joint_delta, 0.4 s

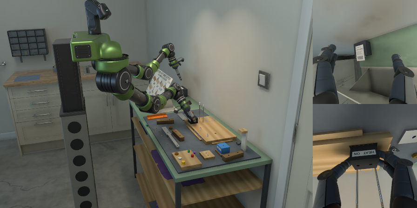R joints -48 49 45 -46 -104 -40, 626 203 59, 48 3 -87, -2 100 3, 49, tips 0 -34 144, 12 33 146, -12 33 146. L joints 39 63 55 20 -108 30, 711 692 274, 55 44 -71, -17 -77 -61, 126, tips 0 75 145, 12 -74 147, -12 -74 147. Torso joints 585. Base. Camera -30 -1375 778, 23 91 -34, 96 -26 -3

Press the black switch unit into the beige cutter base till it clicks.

R500494525497484482485t500532489i500475493m500475493 L500498509501494502500 B500500500
